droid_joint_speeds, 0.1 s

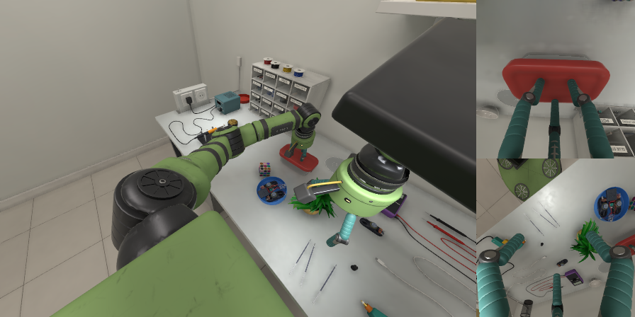R joints 99 7 -79 105 -78 99 -79, 341 53 248, 0 0 -100, 0 100 0, 102. L joints 61 36 -51 70 -126 87 -123, 622 291 80, 26 2 -97, -55 82 -13, 45. Torso joints 674. Camera 93 61 584, 43 54 -72, 79 -61 0

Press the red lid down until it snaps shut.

[0.02, 0.02, 0.03, 0.12, 0.02, 0.00, 0.10, 0.00, 0.04, 0.22, 0.04, 0.59, 0.04, 0.26, 0.27, 0.17, 0.000]
